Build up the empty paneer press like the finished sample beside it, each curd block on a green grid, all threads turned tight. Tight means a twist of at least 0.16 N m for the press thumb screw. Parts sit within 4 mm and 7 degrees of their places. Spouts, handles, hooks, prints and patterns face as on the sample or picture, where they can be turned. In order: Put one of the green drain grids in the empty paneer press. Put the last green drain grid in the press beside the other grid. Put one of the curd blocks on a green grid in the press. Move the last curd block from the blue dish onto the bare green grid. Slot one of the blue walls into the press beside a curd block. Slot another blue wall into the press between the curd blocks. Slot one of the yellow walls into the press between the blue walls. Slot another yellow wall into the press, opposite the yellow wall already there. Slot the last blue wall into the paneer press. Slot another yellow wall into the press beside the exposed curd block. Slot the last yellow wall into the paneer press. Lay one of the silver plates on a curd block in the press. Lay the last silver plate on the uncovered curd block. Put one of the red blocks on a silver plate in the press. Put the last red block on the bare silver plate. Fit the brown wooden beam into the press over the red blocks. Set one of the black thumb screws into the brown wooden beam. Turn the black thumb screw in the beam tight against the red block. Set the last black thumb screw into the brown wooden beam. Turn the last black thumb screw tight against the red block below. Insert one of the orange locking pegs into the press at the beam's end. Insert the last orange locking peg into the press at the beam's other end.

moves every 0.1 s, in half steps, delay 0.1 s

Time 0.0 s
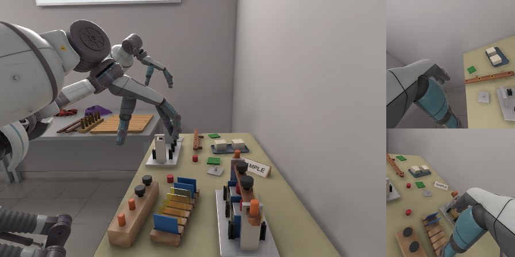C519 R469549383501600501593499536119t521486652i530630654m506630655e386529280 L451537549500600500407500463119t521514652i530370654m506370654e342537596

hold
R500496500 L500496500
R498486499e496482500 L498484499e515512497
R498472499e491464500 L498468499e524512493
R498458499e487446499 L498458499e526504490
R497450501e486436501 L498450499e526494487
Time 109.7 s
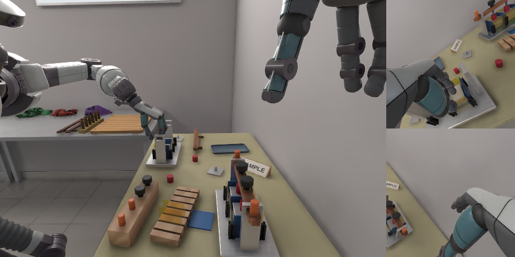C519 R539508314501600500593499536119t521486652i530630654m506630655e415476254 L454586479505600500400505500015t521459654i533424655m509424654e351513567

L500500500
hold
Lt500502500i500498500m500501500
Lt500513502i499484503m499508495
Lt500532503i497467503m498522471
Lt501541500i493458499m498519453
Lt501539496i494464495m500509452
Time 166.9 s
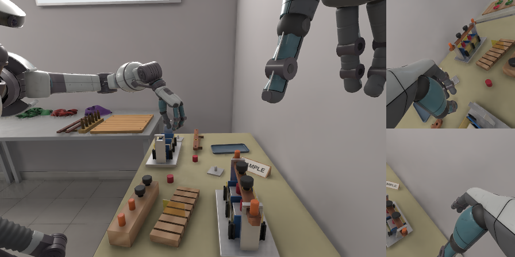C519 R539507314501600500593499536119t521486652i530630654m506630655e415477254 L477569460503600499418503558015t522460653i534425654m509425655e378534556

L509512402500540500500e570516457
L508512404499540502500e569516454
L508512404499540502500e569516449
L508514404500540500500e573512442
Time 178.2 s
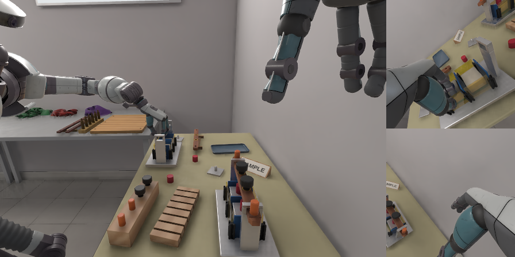C519 R539508314501600500593499536119t521486652i530630654m506630655e415477254 L456593498502600504400502506003t522454653i533431654m509432654e336537568

Lt500502500i500498500m500498500
Lt500505500i500495500m500493499
Lm500494500
hold
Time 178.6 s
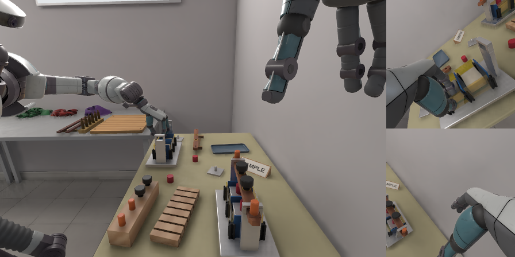C519 R539508314501600500593499536119t521486652i530630654m506630655e415477253 L455593498502600504400502506011t522458653i533427654m509426654e336537568

Li500498500
L500498500
L500490500e502488501
L500482500
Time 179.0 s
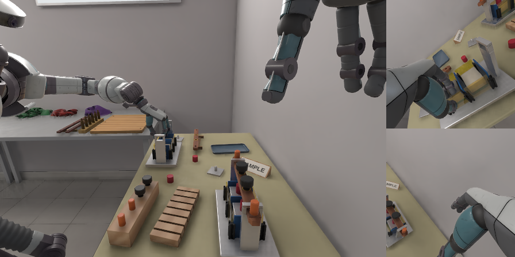C519 R539508314501600500593499536119t521486652i530630654m506630655e415477253 L455593498502600504400502506014t522459653i533425654m509425654e336537568

L500472500
L500468500
L500472500
L500480500
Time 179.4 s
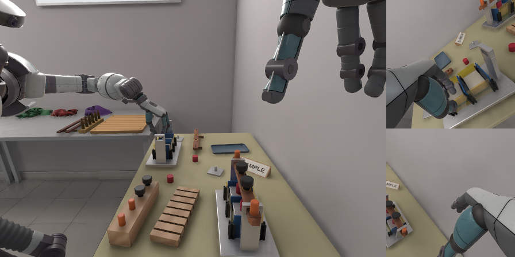C519 R539508314501600500593499536119t521486652i530630654m506630655e415477253 L455587498503600504400502506014t522459653i533425654m509425654e337534569

hold
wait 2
Li500499501
Lt499508502i500489503m500505496
Lt499526504i498471504m498518478
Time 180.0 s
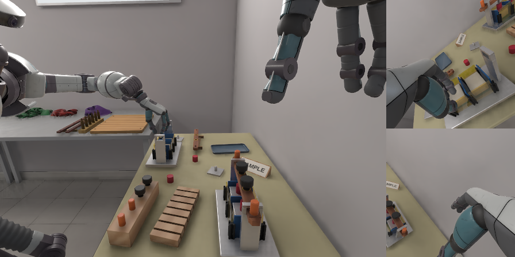C519 R539508314501600500593499536119t521486652i530630654m506630655e415477253 L455585498502600504400502506015t522459653i533424655m509425654e337533569

Lt500539502i495460501m499520457
Lt501541498i491462496m502513451
Lt501531495i492475494m502502464
Lt500517496i493488496m500499483
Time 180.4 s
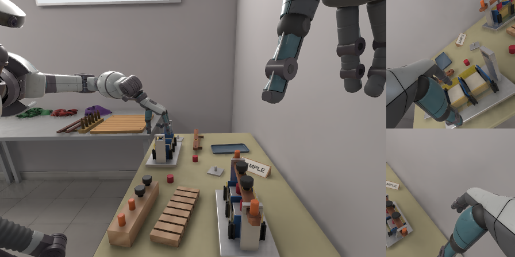C519 R539508314501600500593499536119t521486652i530630654m506630655e415477253 L455585498502600504400502506069t522502655i526379656m508447604e337533569

Lm500500494
Lm500500498
Lm500500499
hold
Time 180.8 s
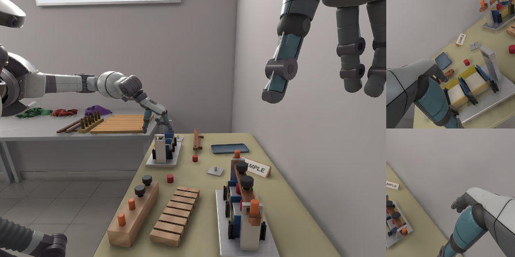C519 R539508314501600500593499536119t521486652i530630654m506630655e415477253 L455585498502600504400502506084t521513652i521372653m509446593e337533569

hold
L500486500t500494502i500502501
L502470501t500491501i500505501
L503446506500502500500t500488501i500508501
L508432514499508502500t500489500i500509501
L518426533499518502500t500489500i500510500
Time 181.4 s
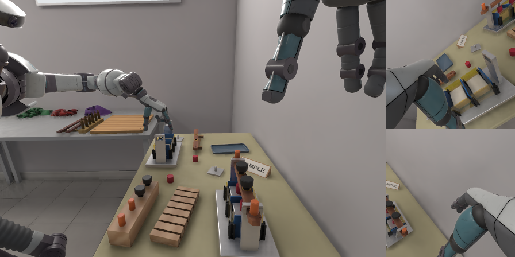C519 R539508314501600500593499536119t521486652i530630654m506630655e415477253 L456578499503600504400502507070t522502653i522379655m509446593e337530569

L531432551499528502500t500489500i500510500e494470503
L538456567497534501500t500489500i500510500e495478502
L543482572497536501500t500489500i500510500e499490502
L542506573497538501500t500490500i500511500
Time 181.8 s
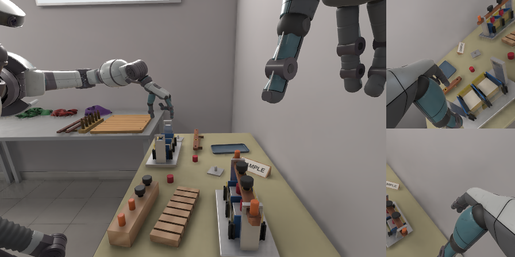C519 R539508314501600500593499536119t521486652i530630654m506630655e415477253 L462567509502600502404501527050t522489653i522392655m509446593e336526569

L543516572499538502500t500491500i500511500
L543520572499538502500t500491500i500511500
L543528570499538502500t500491500i501510500
L544538573499538502500t500491500i501511500
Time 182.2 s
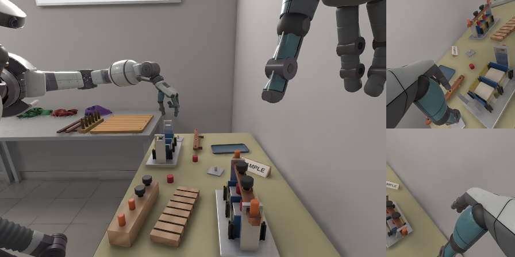C519 R539508314501600500593499536119t521486652i530630654m506630655e415477254 L470570523501600500414501551031t521477653i522406655m509446593e342529569

L543550572500538500500t500491500i501511500
L537568564502534501500t500490500i500505500
L532582554502528501500t500496500i500505500e545530484
L522588535502520501500t500496500i500504500e536528485
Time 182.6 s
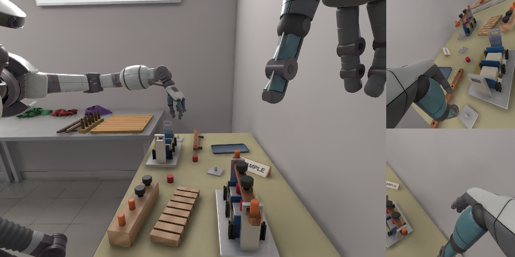C519 R539508314501600500593499536119t521486652i530630654m506630655e415477254 L478581537501600500429501571015t521466654i523417655m509446593e352536566

L513578521502512501500t500497499i501505499m500500499e522524489
L505560507t500499500i500501500m499500500
L501540503t500499500i500501500m500500501
L500518500501500498500i500500501m500500501
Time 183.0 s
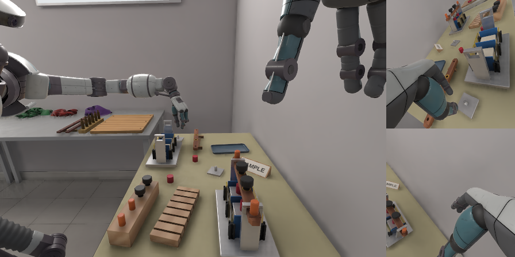C519 R539508314501600500593499536119t521486652i530630654m506630655e415477253 L480594541500600500435500576010t522463653i523421654m508446593e355539564

L500506500
hold
hold
hold
L491510495
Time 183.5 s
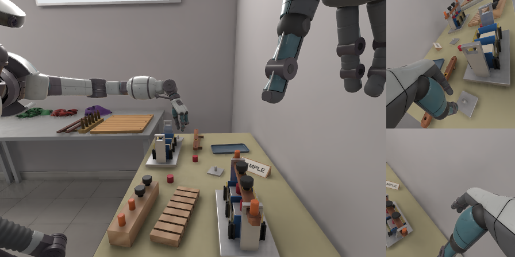C519 R539508314501600500593499536119t521486652i530630654m506630655e415477253 L481597541500600500435500576010t522463653i523421655m508446593e355540564

L485522490
L483536486
L484542487
L490542492
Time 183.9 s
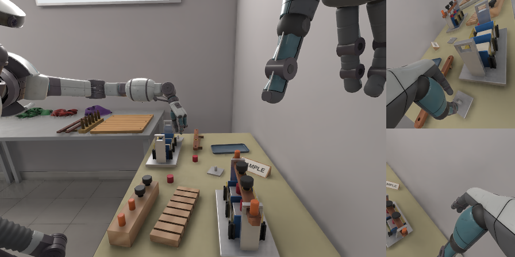C519 R539508314501600500593499536119t521486652i530630654m506630655e415477253 L478601539500600500435500576010t522463653i523421655m508446593e353542564

L497534498t500498500i500504500
L500518500t500494500i501507500
L500510500i501507500
Lt500495500i501507500
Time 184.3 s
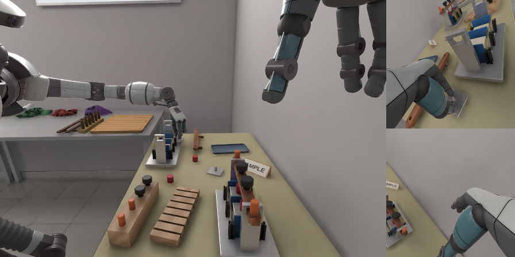C519 R539508314501600500593499536119t521486652i530630654m506630655e415477253 L477607538500600500435500576002t522459654i524427656m508446593e352545564

L500502500t500495500i501507500
L500502500t500498499i501504499m500500499
Lt500494498i501508497m500500498
Lt501489496i502511495m500501496
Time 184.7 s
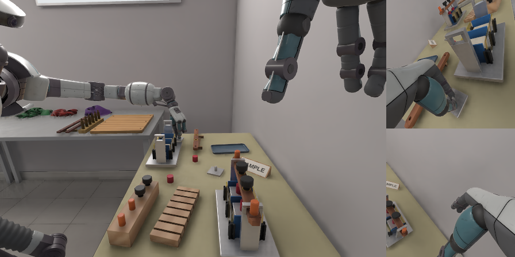C519 R539508314501600500593499536119t521486652i530630654m506630655e415477253 L477608538500600500435500576000t522458653i525430656m508446592e352545564

Lt501487496i502512495m500501496
Li502513495m500500496
L500492500m500500496
L500478500i502513496m500500496e498484503
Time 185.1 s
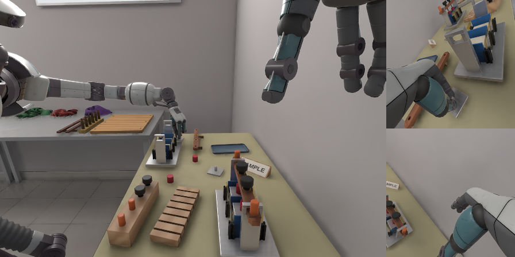C519 R539508314501600500593499536119t521486652i530630654m506630655e415477253 L477608538500600500435500576000t521457653i525430655m508446588e352545564

L500456500
L500436500t502488497m500500496
L498414499
L500396500m500500496e499464506
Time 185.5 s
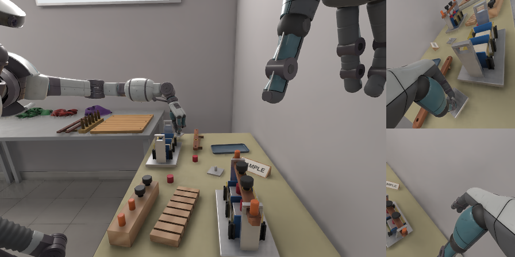C519 R539508314501600500593499536119t521486652i530630654m506630655e415477253 L477599538501600500435500576000t521457653i525430655m508446583e352542565

L499382497e503454506
L498382492m500499498e502454505
L493388476499498502500e500460504
L486398456497494501500t503488497m500498498e493468505
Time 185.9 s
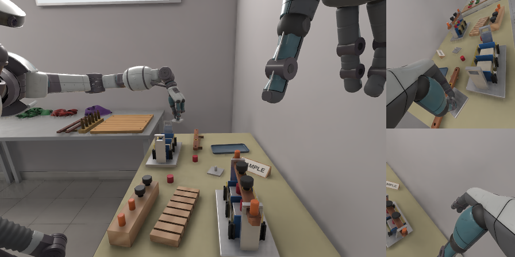C519 R539508314501600500593499536119t521486652i530630654m506630655e415477253 L477576537501600500435500576000t521456653i525430655m509446580e351534566

L480420429498490499500e483472506
L473448409498488499500e480480507
L468480393498486499500e478490506
L465504389498486499500e479502504
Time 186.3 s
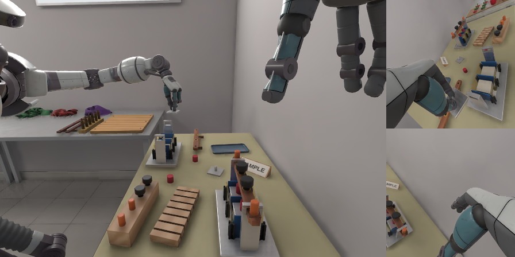C519 R539508314501600500593499536119t521486652i530630654m506630655e415477253 L472562522501600500430501571000t521456653i525430655m509444578e349528567

L469528396497486498500e482506504
L471558408497488498500e486516501
L477578430497490498500e486524501
L488582456498494499500e491524500
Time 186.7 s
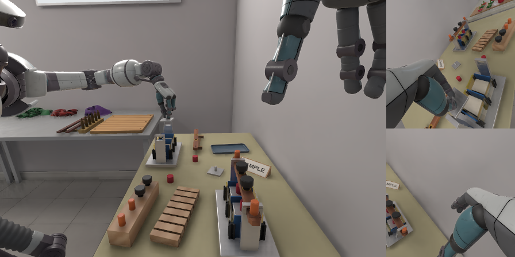C519 R539508314501600500593499536119t521486652i530630654m506630655e415477253 L466569502502600499423503564000t521456653i525430655m509444578e346529568

L494576478
L498556492
L499534497
hold
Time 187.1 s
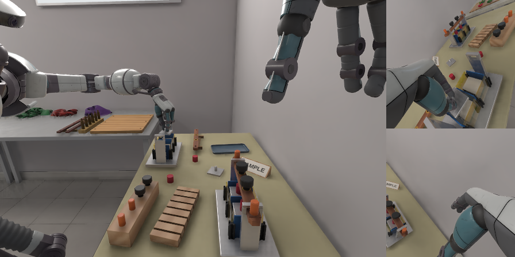C519 R539508314501600500593499536119t521486652i530630654m506630655e415477253 L465583498502600498422503563000t521456653i525430655m509444578e344534568

L500502500t504488496
hold
hold
L500502500500496500500
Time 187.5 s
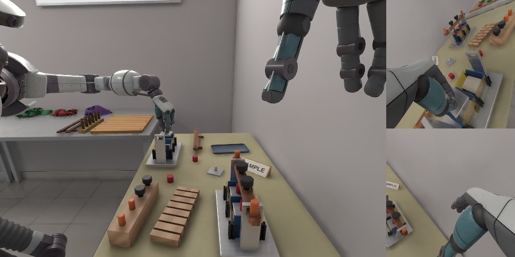C519 R539508314501600500593499536119t521486652i530630654m506630655e415477253 L465584498503600498422503563000t522456653i525430655m509444578e344534567

L500506500500492500500
L498510499500488500500
L500516500500486500500
L500524500500488500500
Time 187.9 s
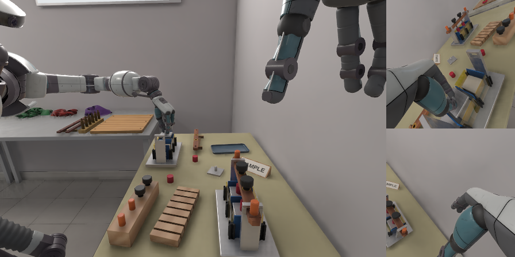C519 R539508314501600500593499536119t521486652i530630654m506630655e415477253 L465585498503600498419503558000t522456653i525430655m509444578e344534568

L500530500
L500528500
L500520500t502491498i501510497
L500512500t501497499i500503499
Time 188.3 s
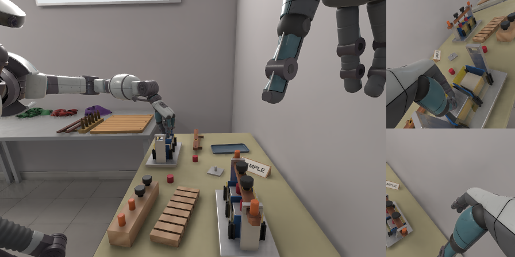C519 R539508314501600500593499536119t521486652i530630654m506630655e415477253 L465591498502600498416503555000t522456653i525430656m509444578e343537567

Lt500501500i500499500
hold
Lt500501500
Li500499500
Lt501503500i500497500
Lt500506500i499493499m500502503
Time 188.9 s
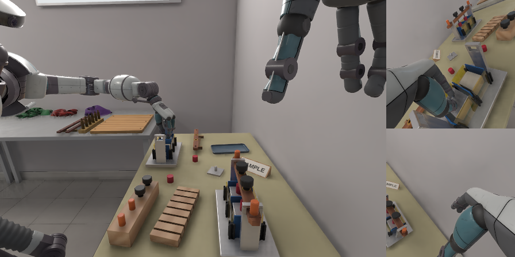C519 R539508314501600500593499536119t521486652i530630654m506630655e415477253 L465592498503600499416503555003t522459653i525427656m509444578e343537567

Lt500504500i499495499m500501505
Lt499501500m500501510
Li499500500
L500488500t500498500m500500504
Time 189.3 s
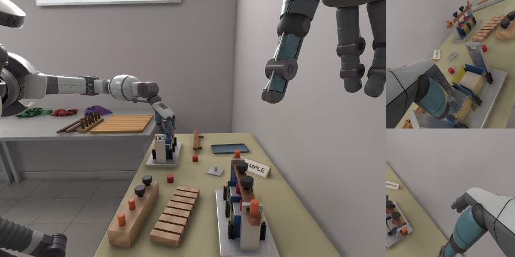C519 R539508314501600500593499536119t521486652i530630654m506630655e415477253 L465591498503600499416503555008t521462653i524422655m509446587e343537567

L500474500t500501500i500499500m500500503
L506452494500504500500m500500503e508480502
L514438487500510500500e523474499
L532434472499520502500m500500503
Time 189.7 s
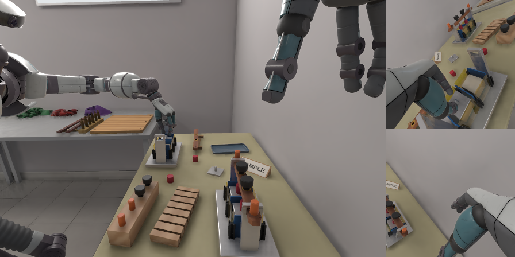C519 R539508314501600500593499536119t521486652i530630654m506630655e415477254 L466583497503600498418503557010t521463653i524421655m509446591e345534567

L546446459499530502500
L556472449501536503500
L559490448502538501500
L557504447500538500500
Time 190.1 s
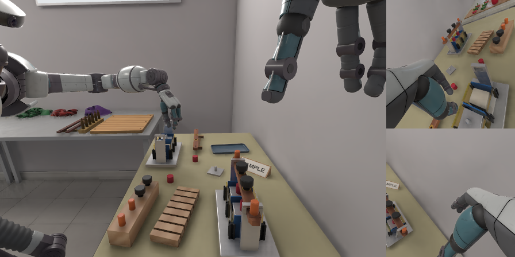C519 R539508314501600500593499536119t521486652i530630654m506630655e415477254 L475576489501600498431502572010t521463653i524421655m509446593e357533565

L556508449500538500500
L556512449500538500500e592514455
L557512447500538500500e592508450
L556512449503538499500
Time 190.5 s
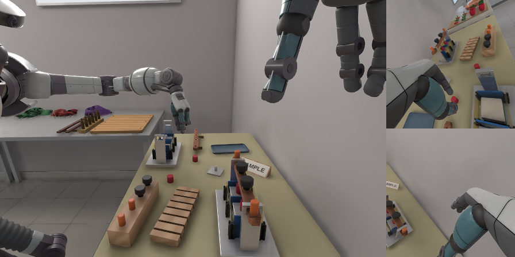C519 R539508314501600500593499536119t521486652i530630654m506630655e415477254 L488578477500600498455502589010t521463653i524421655m509446593e380537554

L556512449503538499500
L556512449501536498500
L557512447500536500500
L557512447502538501500e585500426
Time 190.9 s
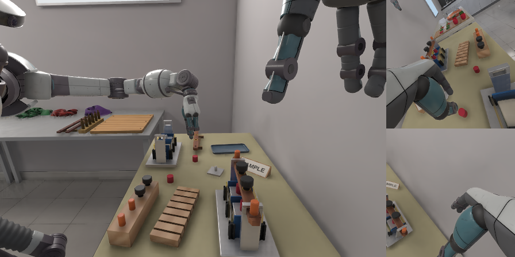C519 R539508314501600500593499536119t521486652i530630654m506630655e415477254 L499580467500600498480502598010t521463653i524421655m509446593e398540542

L557512447503538499500e586494420
L557512447503538499500e582494415
L556512449503538499500e578494409
L554512448503538499500e578492401
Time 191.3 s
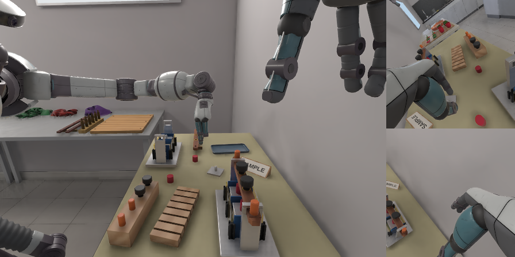C519 R539508314501600500593499536119t521486652i530630654m506630655e415477254 L511583457500600499507501600010t521463653i524421655m509446593e415539524

L556510449501538498500e575486393
L557516447503536499500e572486382
L556524449503536499500e568484373
L545542456503530499500
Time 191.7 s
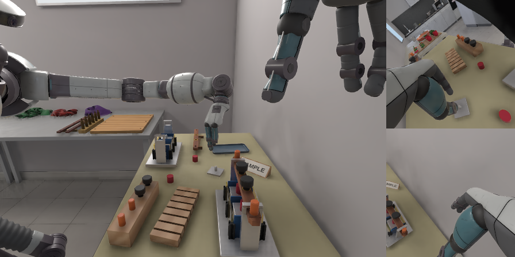C519 R539508314501600500593499536119t521486652i530630654m506630655e415477254 L522586446500600499533501594010t521463653i524421655m509446593e430536501

L534554468503522499500
L520552484503512499500
L508538493501506498500
L502522501
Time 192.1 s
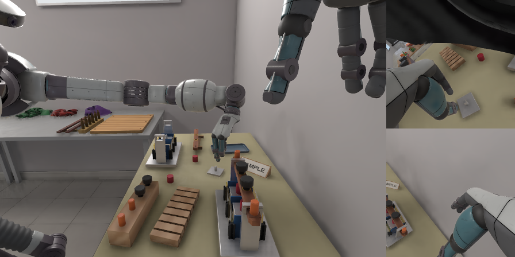C519 R539508313501600500593499536119t521486652i530630654m506630655e415477253 L527595442499600499543501590010t521463653i524421655m509446593e435537487

hold
hold
hold
hold
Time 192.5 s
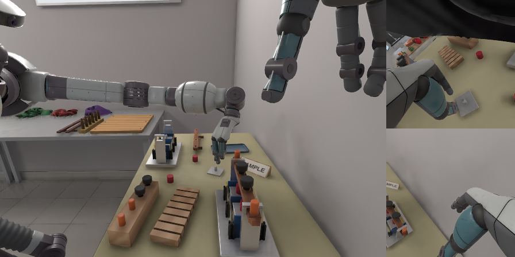C519 R539508314501600500593499536119t521486652i530630654m506630655e415477253 L527597442500600499543501590010t521463653i524421655m509446593e435539487

L493510505
L483522509
L480536512
L481542510500500500500
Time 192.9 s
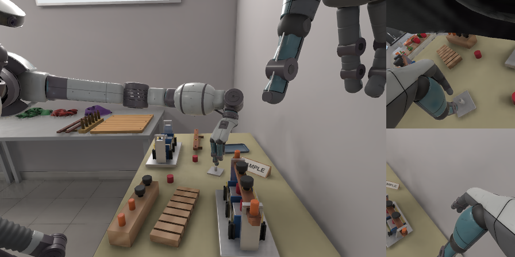C519 R539508314501600500593499536119t521486652i530630654m506630655e415477253 L524600443500600500543500590010t521463653i524421655m509446593e434542491

L488542505e493518512
L496532503t500498500i500501500
L501518498t500495500i500504500
L500510500t500495500
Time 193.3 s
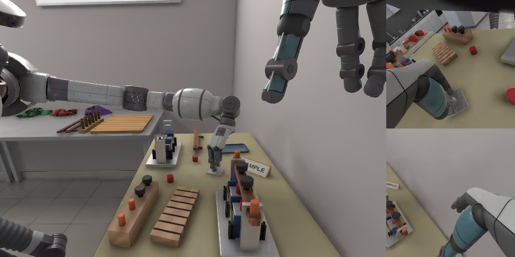C519 R539508314501600500593499536119t521486652i530630654m506630655e415477253 L523607444500600500543500590007t521461653i524422655m509446593e433545492

L500504500t500495500i500505500
L499504502t500495500i500505500
Li501505500
Lt500500499i500501500
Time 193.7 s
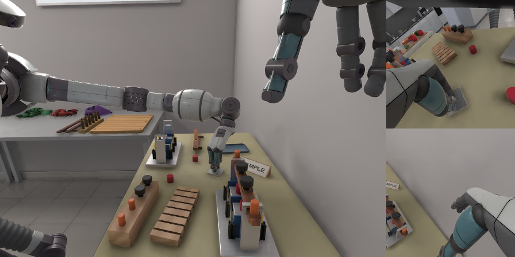C519 R539508314501600500593499536119t521486652i530630654m506630655e415477253 L523608444500600500543500590000t521456654i524427655m509446593e432545492

Lt501496498i501505498m500500499
Lt501491497i501509497m500500496
Lt501488496i502511496
L500492500t501488497m500500496
L500478500t501489497m500500496
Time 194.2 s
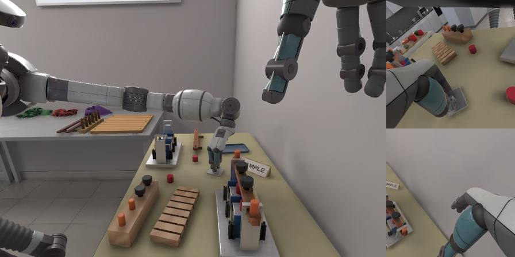C519 R539508314501600500593499536119t521486652i530630654m506630655e415477253 L523608444500600500543500590000t522456653i524429655m509446590e432545492

L497458501m500500496
L495438502m500500496
L483420509500496500500e489466544
L469406519500494500500m500500496e475464569
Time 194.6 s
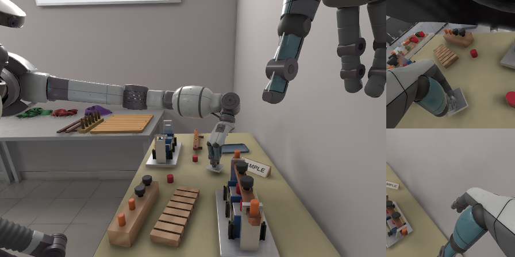C519 R539508314501600500593499536119t521486652i530630654m506630655e415477253 L522599444500600500543500590000t521455653i524428655m509446584e432541496

L448410533500490500500e459472594
L431420542497486501500m500500496e444484609
L418434553496484503500e431492615
L412444556496482503500m500499498e423496613
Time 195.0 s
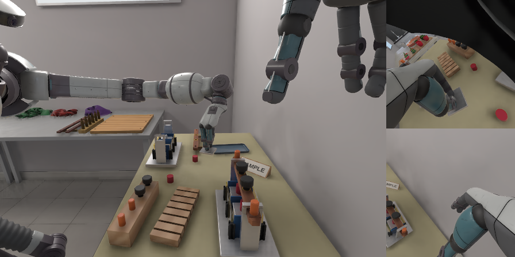C519 R539508314501600500593499537119t521486652i530630654m506630655e415477253 L513583449501600500537499593000t521455653i524428655m509446581e425536511

L408450554496482503500e417496607
L407452556496482503500e415496599
L407452556496482503500e412494593
L407452556496482503500e408490586
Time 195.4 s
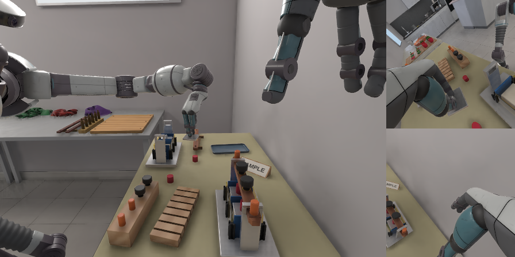C519 R539508314501600500593499536119t521486652i530630654m506630655e415477253 L495573460501600499526501597000t521455653i525428655m509445579e408535533

L407458556498482503500e405490580
L405468559498480503500e398494576
L410498555496482503500e399506567
L421540548496484503500e403522556
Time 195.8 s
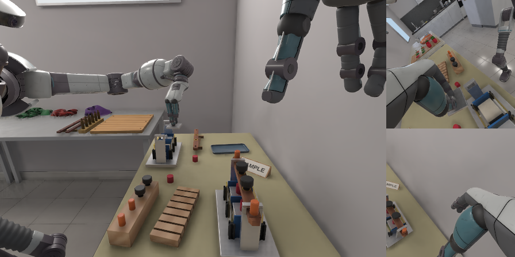C519 R539508314501600500593499537119t521486652i530630654m506630655e415477253 L474564472501600498511502599000t521455653i525428654m509445579e384533553

L445572533498490503500e425532536
L471586518499494502500e454536518
L492576507e479532504
L499556502e491524500
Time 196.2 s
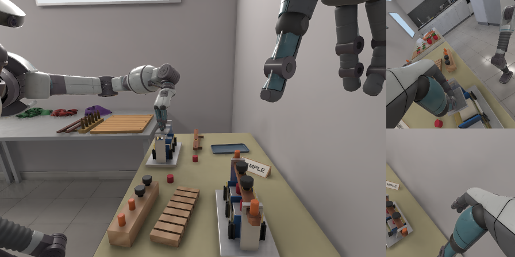C519 R539507314501600500593499536119t521486652i530630654m506630655e415477253 L464578478501600497505503600000t521455653i525428654m509445579e373540557

L500530500
hold
hold
hold
